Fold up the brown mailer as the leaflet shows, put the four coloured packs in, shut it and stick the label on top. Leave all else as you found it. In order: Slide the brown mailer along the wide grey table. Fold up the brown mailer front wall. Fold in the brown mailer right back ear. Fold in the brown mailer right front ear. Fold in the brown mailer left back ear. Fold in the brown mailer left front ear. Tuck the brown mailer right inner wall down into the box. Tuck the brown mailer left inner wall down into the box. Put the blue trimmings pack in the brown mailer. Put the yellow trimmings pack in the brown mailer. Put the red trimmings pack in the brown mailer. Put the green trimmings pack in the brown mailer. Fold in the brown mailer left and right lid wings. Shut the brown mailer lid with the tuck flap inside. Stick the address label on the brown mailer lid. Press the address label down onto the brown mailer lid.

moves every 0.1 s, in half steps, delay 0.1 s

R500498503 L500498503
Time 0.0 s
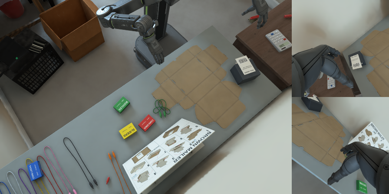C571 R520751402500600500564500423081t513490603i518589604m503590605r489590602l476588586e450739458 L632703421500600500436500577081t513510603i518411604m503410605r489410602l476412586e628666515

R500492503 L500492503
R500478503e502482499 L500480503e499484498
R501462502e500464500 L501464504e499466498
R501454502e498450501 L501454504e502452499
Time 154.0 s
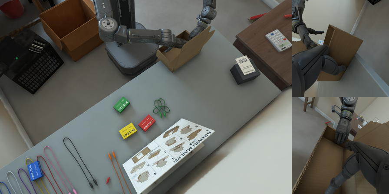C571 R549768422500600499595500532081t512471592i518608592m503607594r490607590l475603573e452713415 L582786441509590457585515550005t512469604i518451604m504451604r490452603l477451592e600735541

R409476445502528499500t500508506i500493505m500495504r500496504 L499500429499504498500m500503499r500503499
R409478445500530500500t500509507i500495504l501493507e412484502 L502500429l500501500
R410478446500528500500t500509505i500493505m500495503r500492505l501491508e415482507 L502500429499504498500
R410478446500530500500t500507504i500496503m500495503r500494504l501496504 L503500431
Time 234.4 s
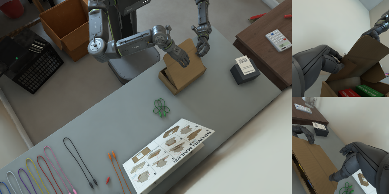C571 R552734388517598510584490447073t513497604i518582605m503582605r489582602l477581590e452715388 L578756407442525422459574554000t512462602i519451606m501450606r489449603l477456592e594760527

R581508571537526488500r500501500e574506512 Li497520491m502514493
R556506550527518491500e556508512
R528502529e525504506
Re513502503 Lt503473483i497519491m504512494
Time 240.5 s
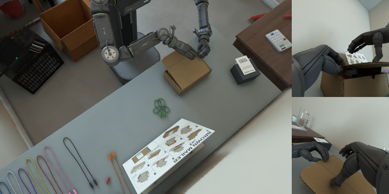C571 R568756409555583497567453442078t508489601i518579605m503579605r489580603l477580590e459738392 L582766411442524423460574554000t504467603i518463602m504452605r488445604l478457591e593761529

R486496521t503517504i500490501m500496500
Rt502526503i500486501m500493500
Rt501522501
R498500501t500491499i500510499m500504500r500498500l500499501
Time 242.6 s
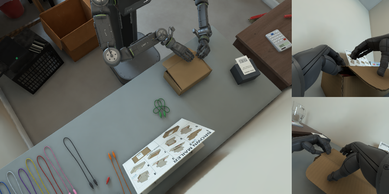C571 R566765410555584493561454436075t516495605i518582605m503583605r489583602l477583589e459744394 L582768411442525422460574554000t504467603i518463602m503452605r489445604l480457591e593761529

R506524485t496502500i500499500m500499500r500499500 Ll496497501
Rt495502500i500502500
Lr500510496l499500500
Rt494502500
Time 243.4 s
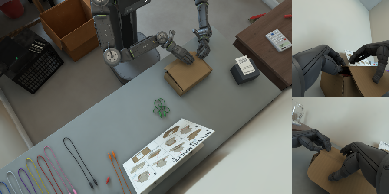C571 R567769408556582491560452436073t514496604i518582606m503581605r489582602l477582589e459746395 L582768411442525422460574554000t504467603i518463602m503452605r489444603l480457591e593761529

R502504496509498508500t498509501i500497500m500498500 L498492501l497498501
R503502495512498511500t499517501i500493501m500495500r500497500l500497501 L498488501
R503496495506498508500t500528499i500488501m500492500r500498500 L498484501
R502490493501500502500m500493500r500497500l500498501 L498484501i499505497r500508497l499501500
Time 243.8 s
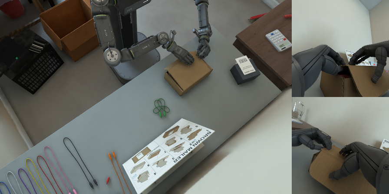C571 R567769407552585495563458435064t514502605i518577606m503579605r490579602l477579590e460745395 L582767411442525422460574554000t504467603i518462602m503451605r489445602l478455592e593761529

R502490493497500497500t500515500i500496500r500496501l500498501 L499482498
R502488493t499504500i500500499m500493500r500496501l500496502 L499480498i498507496r501506498
R504486492t499499500i500503499m500495500 L500478497
R504484489r500498500 L500476497
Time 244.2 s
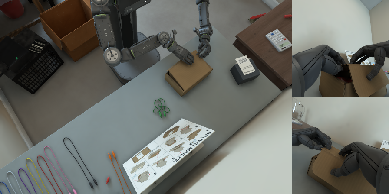C571 R568766406553585495563457435053t514509605i518573606m504577605r490577602l477576591e460743394 L583764411442525423459573554000t506467603i519461602m503452605r488446602l477456591e594760529

R505482491501500502500t499500500m500498500 L502474496
R504484492t498501500r500499500 L502478496
Rt498502500
Li498510495l500501500
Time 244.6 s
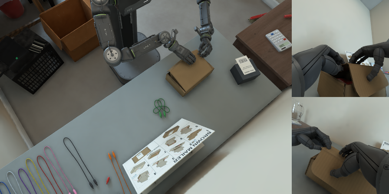C571 R569763405552585496563458435056t515507605i518575606m504575605r490576602l477575592e461741393 L583761410442525423459573555000t506466603i518460603m503452605r489446602l477456591e595758528

hold
hold
R503498495498498501500 L500496503
R508494491501494502500 L501494504
R513492487503490503500 L501494504
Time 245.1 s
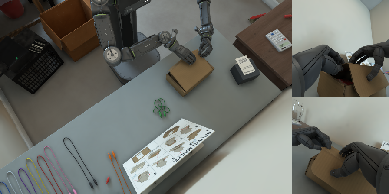C571 R569763405552585496564458435056t515507605i518575606m504575605r490576603l477575592e461741393 L583761410442525423459573555000t506466603i518460603m503452605r489446602l477457591e595758528

R516490487503490503500t498503500 L501492504
R513488487m500501500e509478495 L500488500i498512493r500504499l500501500
R510484490501496502500 L502484499
R507484489 L500482497
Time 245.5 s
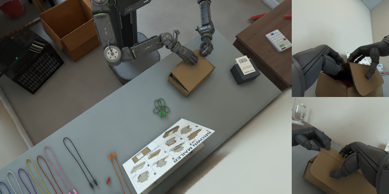C571 R572761403550587500568461438059t514504605i518575606m504575605r490576603l477575592e462737392 L584760410442525422459573554000t507466603i518459603m503452605r489447602l477457591e595757529

R507482489501500502500 L502480496
R507482489500500500500 L501480494
R508482488497500497500 L502480493r500502500
R509484485495500494500 L502480493
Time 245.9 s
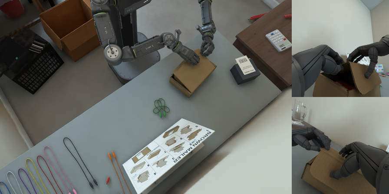C571 R573759402549587501569463438060t514504605i518575606m504575605r490576603l477575592e463735392 L585757409442525422459573555000t507466603i518458604m503452605r489447602l477458591e596756528

R509486485495500494500 L501482494
R505490491 L500486497
R503494495497500497500
Li499516491
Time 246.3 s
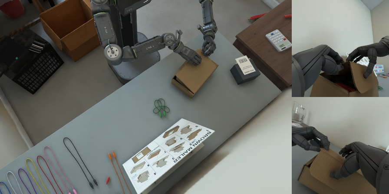C571 R574756399551586500568460438060t514503605i518575606m504575605r490576603l477575592e463734392 L586754408442526422459573555000t507465603i518457604m503452605r488447602l477458591e597755527

L496496501
hold
hold
hold
hold
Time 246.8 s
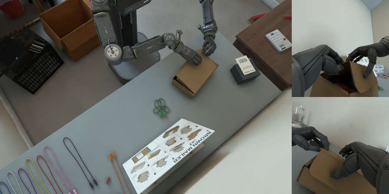C571 R574756399551586499568459439060t514504605i518575606m504575605r490576603l477575592e463734392 L586754408442526422459573555000t508465603i517457604m502452605r488447602l477458591e597754527

hold
hold
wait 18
R506502501504496505500 L500500503
R511502501509492511500 L504504505
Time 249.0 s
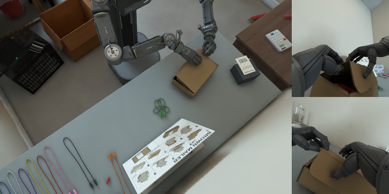C571 R575756399551586500568460439059t513504605i518575606m504575605r490576603l477575592e463734392 L586754408442526422459573555000t508465603i517457604m502452605r488447602l477458591e597754527

R517502502513488516500 L508504507
R520502502515486519500t499500500l500502499 L511506507
R520502502515486519500 L511504507i499517490m501510495r500501501
R520502502515486519500t499496500i500504500m500504500r500504500l500505498 L511504507
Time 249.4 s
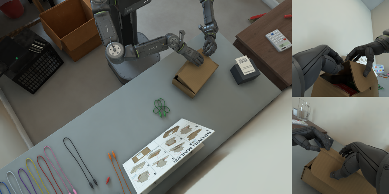C571 R577757400542590509575471441061t513502605i518575606m504575605r490576603l477575591e466730392 L588755408442525422459573555000t508465603i517457604m502452605r488448602l477458591e597754527

R518502503515486519500t499497500 L511504507
R517500505514486517500t499501500i500501500m499500500r500499500l500499500e533474509 L511504507i498518490m501510496r501503500
R509498505506490508500t500511501i500495500m500496500r500493500l500494502e517482505 L508500504
R499494506497494497500 L504496502
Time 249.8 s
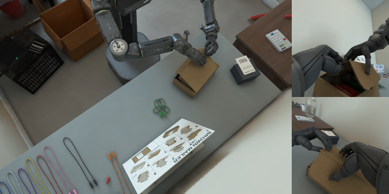C571 R580757401531593520582485445069t513497604i518578606m503578605r490577603l477578590e472725393 L590756409442525423459573555000t508465603i518457604m502452605r489448603l477458591e598753528

R492494506493498488500 L500494500i498519489r500503499
R491492505490500485500
R493494503493500488500 L496496501
hold
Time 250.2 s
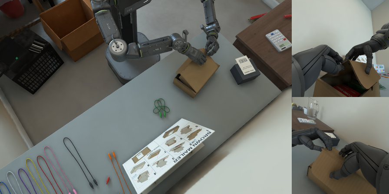C571 R580756401535592518582479447059t514502605i518574606m504574605r490572603l477573592e470725393 L591756409442525422459573555000t509466603i518457604m502452605r489450603l477458591e598753527

hold
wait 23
R501498502496500495500 L501500502
R505494503495502491500 L504502502
R508492504494502489500t499504500i500501500r500501500l500501500 L510504502
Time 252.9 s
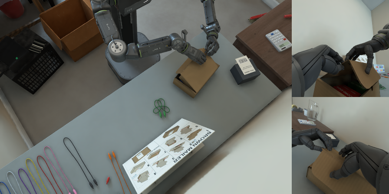C571 R580756402537591517582477448059t514503605i518574606m504574605r490572603l477573592e469726393 L591756409442525422459573555000t509466603i518457604m502452605r489450603l477458591e598753527

R511492504493502488500t499498500r500502500l500502500 L510504502
R508496501489500483500t499506500i500497500m500498500r500498500l500497500 L507500502
R504500499484500477500l500496500 L503496500
R500506497482500471500l500497500
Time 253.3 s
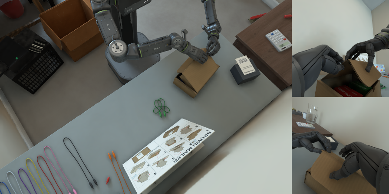C571 R582755402543590513580469448061t513501605i518574606m504574605r490572603l477574592e470727393 L593757409442525423459573555000t509466603i518456604m502453605r489450603l477458591e598752527

R499508496482500471500t500507500l499501499 Lm502508496r500501501
R499510496493500488500l499503498
R500510497505500506500l499503498e507486499
R499508498507502512500l499503498 Lm501509495r500504499
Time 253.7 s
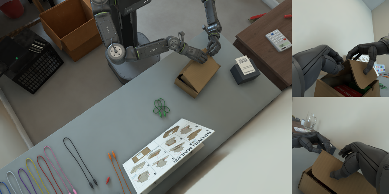C571 R582756401554584506575455452056t514504605i518571606m504573605r490570603l478568593e467734393 L594756409442525423459573555000t509466603i518457604m503453605r489450604l477458591e598752527

Rl499503498
R498502501l499503498
R498500501500500500500l499503498
Rl499503498
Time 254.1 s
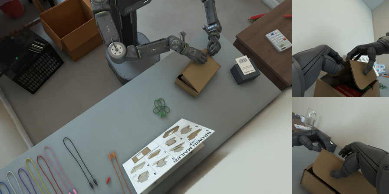C571 R582757401549587508577461450054t514505605i518571606m504573605r490570603l478568593e468731393 L594756409442525422459573555000t509466603i518457604m504453605r488450604l477458591e598752527

Rl499503498
Rl499503498
Rl499503498
Rl499503498
Rl499503498
Rl499503498
Rl499503498
Rl499503498
Rl499503498
Rl499503498
Rl499503498
Rl499503498
Rl499503498
Rl499503498
Rl499503498
Rl499503498
Rl499503498
Rl499503498
Rl499503498
Rl499503498
Rl499503498
Rl499503498
Rl499503498
Rl499503498
Rl499503498
Rl499503498
Rl499503498
Rl499503498
Rl499503498
Rl499503498
Rl499503498
Rl499503498
Rl499503498
Rl499503498
Rl499503498
Rl499503498
Rl499503498
Rl499503498
Rl499503498
Rl499503498
Rl499503498
Rl499503498
R502500499501500502500l499503498 L498496501
R506502498503502510500l499503498 L503498500m500508496r501504499
R510502497504502520500l499503498 L508498501
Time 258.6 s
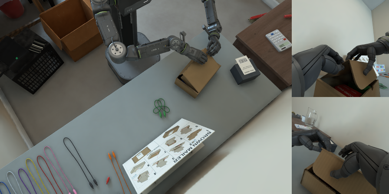C571 R583757401547588509578463450054t514505605i518571606m504573605r490570603l478568593e469730393 L594756409442525422459573555000t509466603i518457604m504453605r488450604l477458591e598752527

R515502496503502526500l499503498 L511500501
R516502497504502527500l499503498 L510500502
R516502495504504527500l499503498 L505498503
R513500497503502523500l499503498
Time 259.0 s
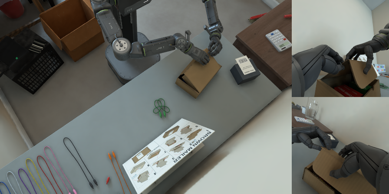C571 R585758400533594511582477448054t515505605i518571606m504573605r490570603l478568593e476724395 L596757409442525423459573555000t510466603i518457604m503453605r489451604l477458591e599751526

R506500498503502516500l499503498
R502500499l499503498
Rl499503498
Rl499503498
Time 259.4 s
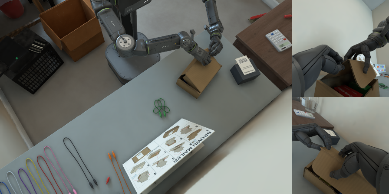C571 R586758400526596512583484447056t514503605i518571606m504573605r490570603l478568593e479722397 L597757409442525422459573555000t510466603i518456604m503453604r489451604l477458591e599751526

Rl499503498
Rl499503498
Rl499503498
Rl499503498
Rl499503498
Rl499503498
R502502499498502501500l499503498
R503504495498506504500l499503498 Lm500507497
R507506492498508507500l499503498
R507506489498508507500l499503498
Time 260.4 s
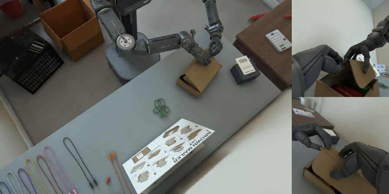C571 R586758400524596511583485445057t514503604i518571606m504573605r490570603l478568593e481721398 L597757409442525422459573555000t510466603i518456604m503453605r489451604l477458591e599751526

R507504492499506506500l499503498
Rl499503498
Rt499508501i500499500l499502498
Rt499509501m500499500
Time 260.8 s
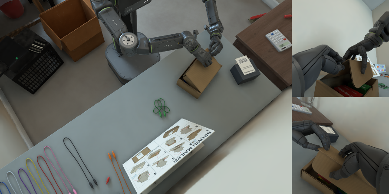C571 R588759399521597510581488443057t514502604i518571606m504573605r490570603l478568593e483721399 L597757409442525422459573555000t510466603i518456604m502453605r489451604l477458591e599751526

Rt499513500i500496500m500496500r500498500l499500498
Rt499515500i500495500r500497500l500499499
Rt499515499m500496499
Rt500516499i500495499m500495499r500498499l500498500
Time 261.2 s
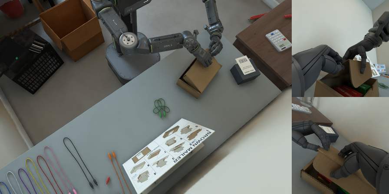C571 R588759399521597510581488443053t514504605i518568606m504571606r490569603l477569591e483720399 L597757409442525422459573555000t510466603i518456604m502453605r489451604l477458591e599751526

L496500501t511476488i499513494m501504498r500502500
Ri500497499 L496502501t502496499i500502499m500501500r500501500
Rr500498500 L495502504t500501500i501499500m500499500r500499500l500499500
L495504504t500501500i502499500m500498500r500498499l500498500
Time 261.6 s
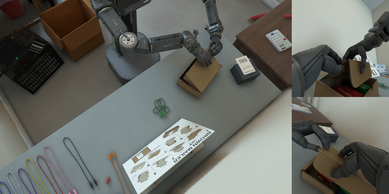C571 R588759399522597510581488443050t513505605i518565605m504570605r490568602l477567591e483721399 L597757410442525423459573554002t509468604i517454605m502452605r488450604l477458591e599751526

L497504505t501499499i501501499m500500499r500500499l500499500
Rt501514499i500499500 L497504505t502499499i500501499m500500499r500500499l500499500
L501502507t502503499i500497499m500496499r500496499l500495500
L502502512t504511500i500489500m500490499r500489499l500488500
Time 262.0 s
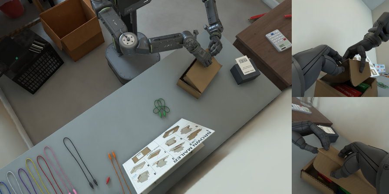C571 R588759399522597510581488443050t513505605i518565605m504570605r490568602l477567591e483721399 L596757410442525423459573555007t508470604i518452605m502449605r488448604l477456591e599751527

Rt501511500i500501501m500497500 L504502515t505507501i500493500m501494500r501495499l499491500
Rt500507500r500498500 L507500518t503509501i500490501m501492501r502494499l500488500
L514494530m501496501r501498499l500491500
L531486557t500509500i500490500m500492500r500493500l500488500
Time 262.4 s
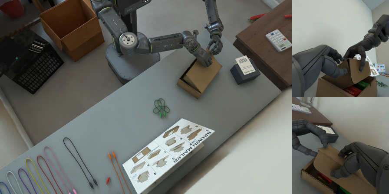C571 R588759398522597510581487443051t514506605i518567606m504571605r490569602l477567591e483721399 L598758413442526423459573555028t513481604i518440605m503439605r490439602l477441592e599750530

L539482571t500512500i500488500m500488500r500489500l500485500
L530486556t500511500m500490500r500490500l500490500
L514490530
R497502500 L502496509m500499500l500498500
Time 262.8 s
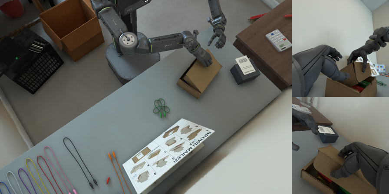C571 R588759399522597510581487443051t514506605i518567606m504571605r490569602l477567591e483721399 L603755422442526423459573555050t513491604i518429605m503428605r489429602l477428592e600746537

Ll500499500
Ll500499500
Ll500499500
hold
hold
L499500498
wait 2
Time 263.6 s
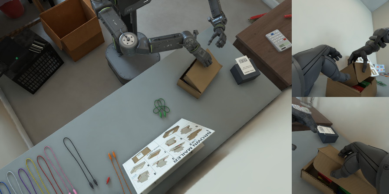C571 R588759398522597510581487443051t514505605i518567606m504571605r490569602l477567591e483721399 L603755423442526423459573555053t513493604i518428605m503428605r489428602l477426592e600746537

L497498500
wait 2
R494508502495500494500
R491516505490500488500t501508500r500499500
R488524507486500483500
R488526507486500483500
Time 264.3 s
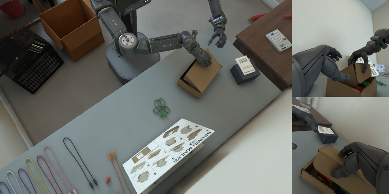C571 R587760399526596506580482444051t514505605i518567606m504571605r490569602l477567591e481723398 L603755423442526423459573555053t513493604i518428605m503428605r489428602l477426592e600746537

R489526509486500483500e482528494
R488526507486502483500e483530495
R481520508490512488500e487526497
R472514507494524492500e492522499
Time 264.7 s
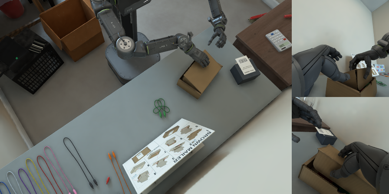C571 R586764400536593498578469445051t514505605i518567606m504571605r490569602l477567591e477728396 L603755423442526423459573555053t513493604i518428605m503428605r489428602l477426592e600746537

R465506508496532495500
R464504506497534497500i499497499m499494499l500498500
R473500504499524498500t498508499m499495499r500499500
Rr500499500
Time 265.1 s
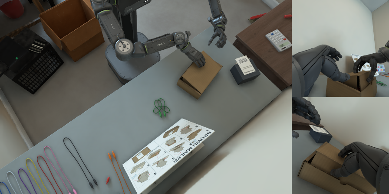C571 R582765400538592490568465435045t515511605i518566606m504570605r490569602l477567591e476730396 L603755423442526423459573555053t513493604i518428605m503428605r489428602l477426592e600746537

Rt499502500m500498500r500499500
R496500501500502500500t499498500i501502500m500497500r500498500l500503500
hold
Rm500496500
hold
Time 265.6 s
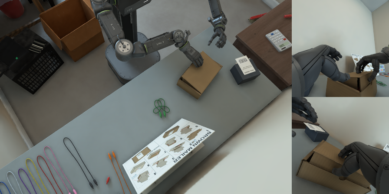C571 R580765400537592488564465431042t513513604i518566605m504568605r490567602l477568591e476730396 L603755423442526423459573555053t513493604i518428605m503428605r489428602l477426592e600746537

hold
R494498499m500496500
R493500501
hold
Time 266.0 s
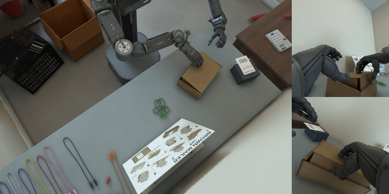C571 R580765400537592488564465431042t512513604i518566605m504567605r490567602l477568591e476730396 L603755423442526423459573555053t513493604i518428605m503428605r489428602l477426592e600746537

Rm499496500
hold
hold
hold
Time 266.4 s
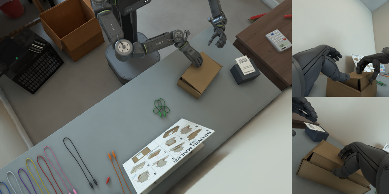C571 R579766400537592488564465431041t512513604i518566605m503565606r490567602l477568591e476731396 L603755423442526423459573555053t513493604i518428605m503428605r489428602l477426592e600746537

R493500501502498499500t500496500i500504500m500502499r500504500l500504500
R490500503503494497500t500497500i500502500m500501499r500503500l500502500
R488502504505492496500t500493500i500507500m500507499r500507500l500504501
R489502506506490495500t500498500i500501500m500504500r500502500l500501500
R488504507505490496500t500494500i500506500m500509500r500506500l500505499
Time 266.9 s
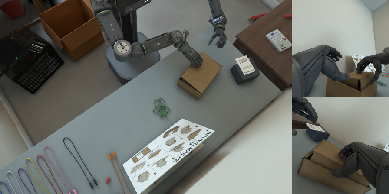C571 R578766401539592491565465433050t512508604i518571605m503570605r490572602l477573592e473731395 L603755423442526423459573555053t513493604i518428605m503428605r489428602l477426592e600746537

R488506507503490497500t500499500i500501500m500503500r500501500l500502500
R485512507502490499500t500493500i500507500m500507500r500506500l500506498
R483518508502488499500t500492500i500507500m501507500r500507500l500506498
R484526505502488499500m501507500r500507500
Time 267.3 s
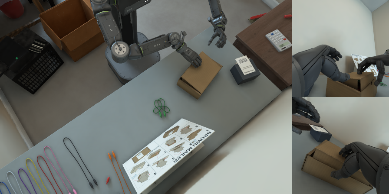C571 R577767402541591494568466436058t512505604i518574605m503576605r490576602l477576591e471732394 L603755423442526423459573555053t513493604i518428605m503428605r489428602l477426592e600746537

R485530504502488499500m501505500r499506500
R491532502m500503500
R494528502m500501500
R497520503r500500499
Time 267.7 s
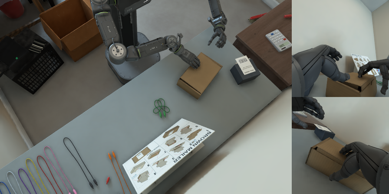C571 R575771403542591497572465440072t512497604i518580605m504584605r489584602l477582589e467735394 L603755423442526423459573555053t513493604i518428605m503428605r489428602l477426592e600746537

Rm499498500
Rm499497501r500498500
Rr500498500
R497500500m500496501
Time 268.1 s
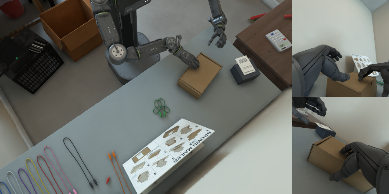C571 R575774403542591498573465441073t512497604i518580605m503584605r489582602l477582589e467737394 L603755423442526423459573555053t513493604i518428605m503428605r489428602l477426592e600746537

Rm500495500
hold
Rm500494500r500499501
hold
Rm500494501
R498482501501500502500
R498450501e504464492
R498436501m499497500e502456490
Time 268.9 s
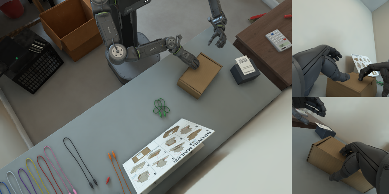C571 R575773403541591498573466440070t512497604i518580605m504579606r489581602l477582589e467736394 L603755423442526423459573555053t513493604i518428605m503428605r489428602l477426592e600746537

Rm500502499
R496476501
Rm500503500
hold
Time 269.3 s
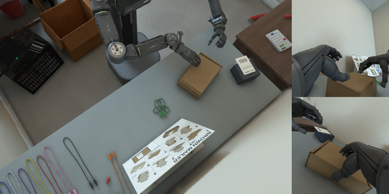C571 R575766403541591498573466440070t512497604i518580605m503580605r489581603l477582589e467731393 L603755423442526423459573555053t513493604i518428605m503428605r489428602l477426592e600746537

hold
R477476488498492501500t500499500i499502500m500502500r500502500l500502499 L502488493501494492500t500496500i500503500m500503500r500503500l500503500
R456458471497486505500 L507482484503490482500t500494500i500505500m500505500r500505500l500508500
R432458454495474509500t501495500i500504501m500506500r500506500l499504498 L508484475506484472500i500505500m500505500r500505500l500505500
R423472446493466513500t501498500i500502500m500502500r500502500l499501499e414440477 L509492472506480467500t500495500i500505500m500505500r500505500l500504500
